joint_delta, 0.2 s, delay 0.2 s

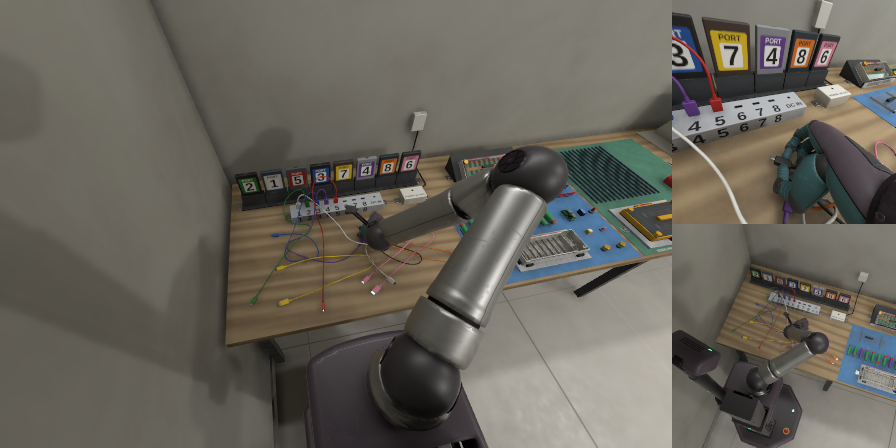R joints 47 61 42 120 30 -44 -15, 543 -61 6, 30 30 -90, 70 -71 0, 1, tips 18 35 106, 19 56 108, 7 45 63, -10 43 56, -22 42 51. Torso joints 684. Base. Camera 16 138 762, 60 -12 -79, -19 -98 0

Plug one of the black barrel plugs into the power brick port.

R626377593548453642506499t502509496i503490493m500500499r500500500l500500500 B500500500
